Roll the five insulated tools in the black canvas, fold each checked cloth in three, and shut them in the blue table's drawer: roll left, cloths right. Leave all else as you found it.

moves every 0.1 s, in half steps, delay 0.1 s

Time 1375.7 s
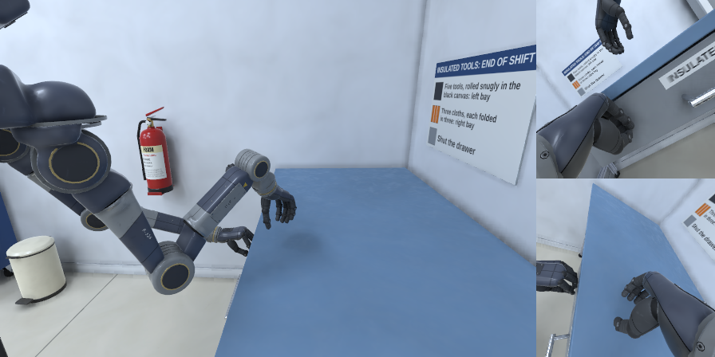C518 R500597446496600503559500581040t515519624i521574625m504575625r487574622l473577610e441594386 L481640471566574488426567507000t513465622i522450625m504453624r487449622l473447610e364588453

Lt504474489i498514493m501503498
Lt503480492i499510495m500502499
Lt502490496i501506497m500499500
Lt500500499i501501499m499497501
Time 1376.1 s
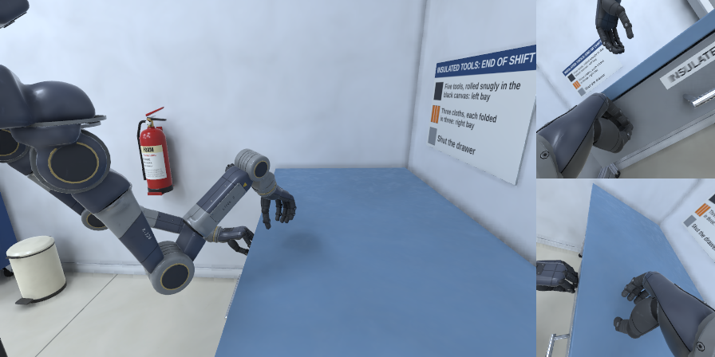C518 R500597446496600503559500581040t515519624i521574625m504575625r487574622l473577610e441594386 L481640471566574488426567506000t513459621i520453624m504455623r487450622l473447610e365588454

L503498498t499507501i498496501m499495502
L506498498
L506498498i500499501
hold
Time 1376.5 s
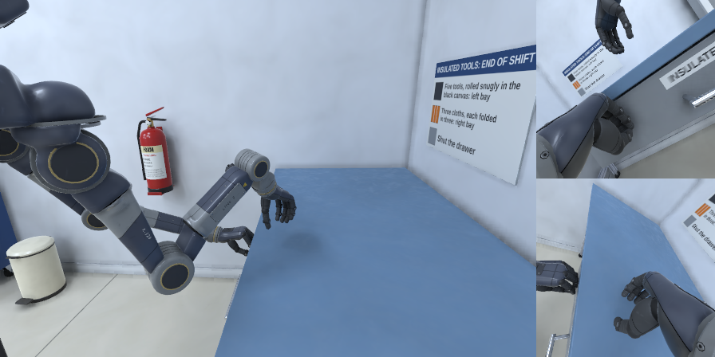C518 R500597446496600503559500581040t515519624i521574625m504575625r487574622l473577610e441594386 L481640471566574488426567506000t514464621i522451625m504455622r487450621l473447610e365588453

Lt500490497i499507497m500497502
L506498498501502502500t501479492i498512494m500499500
Lt502479491i498511494m500500501
L503498498t501489496i499505498m500497502
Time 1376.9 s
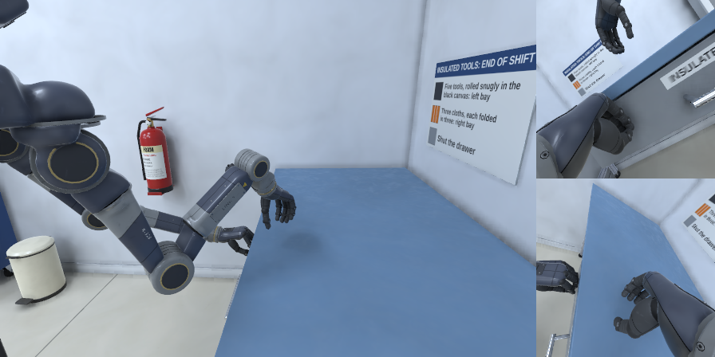C518 R500597446496600503559500581040t515519624i521574625m504575625r487574622l473577610e441594386 L481640471566574488426567507000t514461621i522454624m504456622r488451621l473447610e365588454

L500498497t499499500i499501500m499495503
L496498498t499506501i499498501m499493503
L489498498
L483498500
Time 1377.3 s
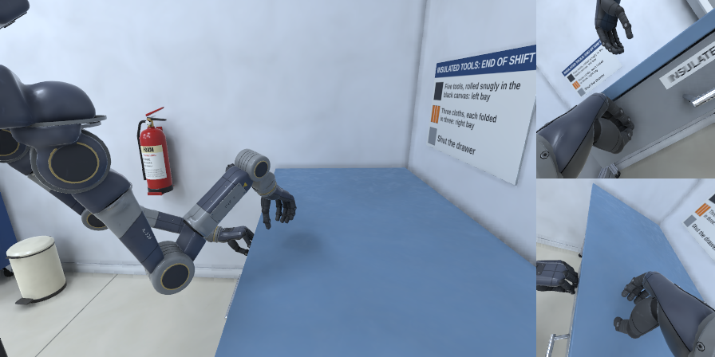C518 R500597446496600503559500581040t515519624i521574625m504575625r487574622l473577610e441594386 L481640471566574488426567507000t514462621i522452625m504455623r487450622l473447610e364588454

L476498501t500496499i500502499m500498501
L471498501t502484495i499508496m500504498
L470498502t504474489i499513493m501507496
Rt500498500i500502500m500502500r500502499l499502500 L471498501t504478490i499512494
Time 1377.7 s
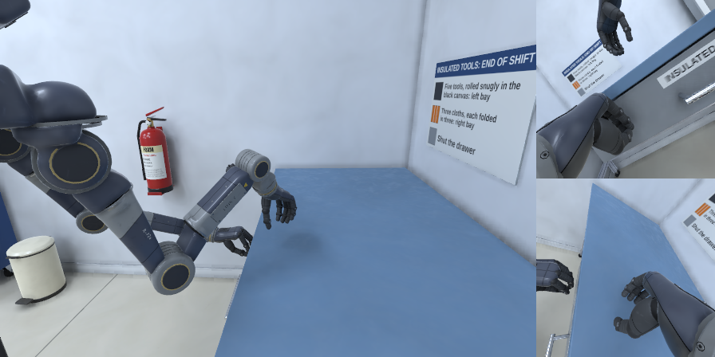C518 R500597445496600503559500581040t515519624i521574625m504575625r487574622l473577610e441594386 L477640471566575488426567507000t513461621i521453624m503451625r487449622l473447610e359591453

L474498502t503487495i501508497m500502499r500498500l500499500
R497496500t500497500i500503500m500503500r500504500l500503500 L475496503t503501501i504499500m499494501r500493500l500495500e476506505
L476496501t502511503i504488502m499491501r501493499l500493500
R497494500t500497500i500503500m500503500r500503500l500503500 L476494501t501511503i502488502m500491501r500494500
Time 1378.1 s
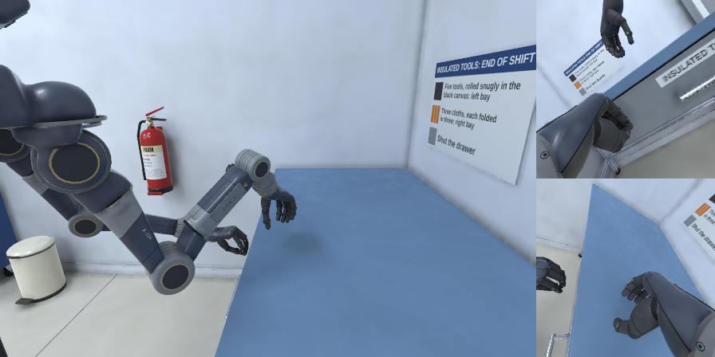C518 R500597446496600503559500581045t515517624i521577625m504577625r487577621l472579610e441594386 L471640472566575488426567507000t513457620i520450625m503450625r487447622l473445610e353593453

R499494498 L476494501t500512502i501487501m501489501r500492500l500494500
R499494498t500497500i500503500m500503500r500503500l500503500 L478494501t500506501i500495499m501494500r500495500l500494500
R499494498 L477492499t501506501i500494499m501493500r500493500l500493500
R499492498t500496500i500503500m500503500r500503500l500503500 L478490501t501504501l500494500
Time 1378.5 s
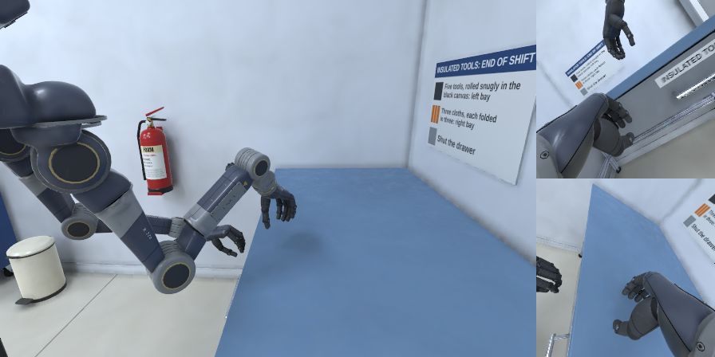C518 R500596446496600503559500581051t515514624i521580625m504580626r487580621l472583610e441594386 L466639472566575488426567507018t513470623i522437626m503437625r488437621l473437610e348595452

R497492500 L478490501t501505500i500494500m500494500r500494500l500494500
R497494500t501497500i500503500m500503500r500503500l500503500 L478492501t500504500r500496500l500495500
R497494500t501498500 L478492501t500505500i499495500m500495500r500495500l500495500
Rt500497500i500503500m500503500r501503500l500502500 L478490501500498503500t501504501m500496500r500495500l500495500
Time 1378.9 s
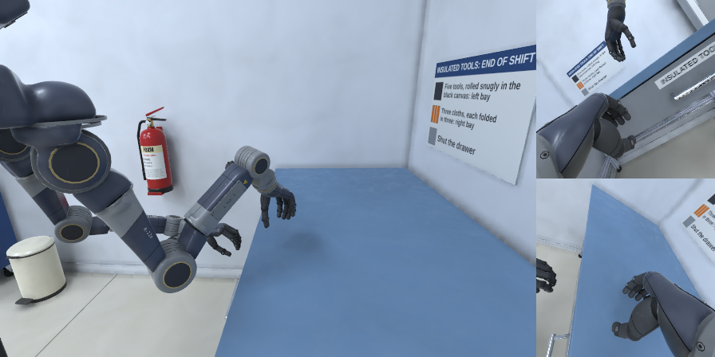C518 R500595446496600503559500581058t515510624i521583625m504583625r487583622l472587610e442593386 L462637473566575488426567507030t514476624i522430625m504431625r487431621l473429610e343597450

R499496498 L480488503499494508500t501505501i499496500m500495500r500495500l500495500
R499496498t500497500i500503500m500503500r500503500l500502499 L480488503498490511500i500497500m500496500r500496500
R499496498 L481486504499488513500t500505500i500495500m500495500r500495500l500495500
R497496500t500497500i500503500m500503500r500504500l500503499 L482484503498488514500t500503500i500497500m500497500r500497500l500497500
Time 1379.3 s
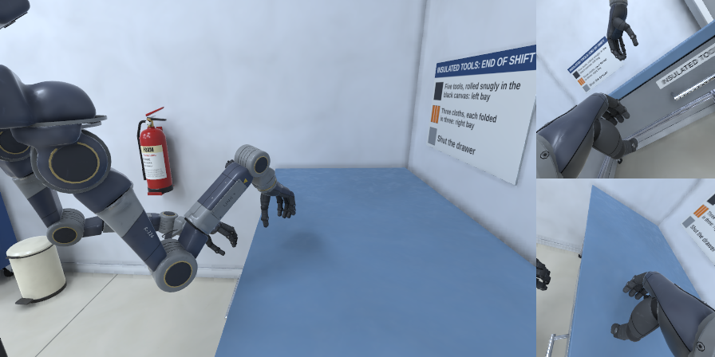C518 R500594446496600503559500581064t515508624i521586625m504586625r488587622l473589609e442593387 L457635473562578490422563504041t515481625i521425625m504425625r487425621l473423610e338598447

R497496500t500497500 L482480503498488514500t500506500i500495500m500495500r500495500l500495500
R497496500t500496500i500503500m500503500r500503500l499505498 L481480504499488513500t500503500i500497500m500497500r500497500l499497500e483502497
R499496498 L482478506498488511500t500506500i500494500m500494500r500494500l500495500
R499496498t500497500i500503500m501503500r500503500l500504499 L483478507497488512500t500503500i500497500m500497500r500497500l500497500
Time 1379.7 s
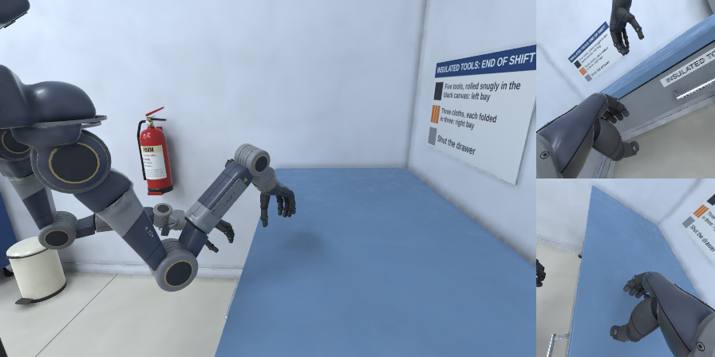C518 R500594446496600503559500581071t515504624i521589625m503589625r488591622l473591609e442593387 L453631475554584495416554496052t515487625i521420625m504420625r487419621l473417610e334599445

R499496498 L483478507498488514500t500506500i500494500m500494500r500494500l501497500
R499496498t500497500i500503500m500503500r500503500l499505498 L484476509499488513500t500503500i500497500m500497500r500497500l500497500
R497494500 L483476507499488513500t500506500i500494500m500494500r500494500l500494498
Rt500497500i500503500m500503500r500503500l500503499 L482474509498488514500i500496500r500496500l499496499
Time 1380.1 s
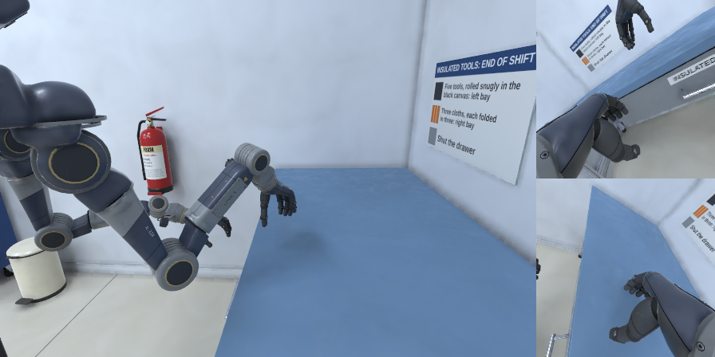C518 R500593445496600503559500581077t515501624i521593626m504593625r488594622l472595607e443593387 L450627477547588499412546487063t515492625i521414626m504414625r487413622l473412609e333599443

L483474510498488514500t500507500i500494500m500494500r500494500l499494498
R499496498t500497500i500503500m500503500r500503500l500502499 L484472512498488514500t500504500
L484470509498488514500t500506500i500494500m501494500r500494500l500495498
Rt500497500i500503500m500503500r500503500l500502499 L485470511499486513500t500505500l500496498
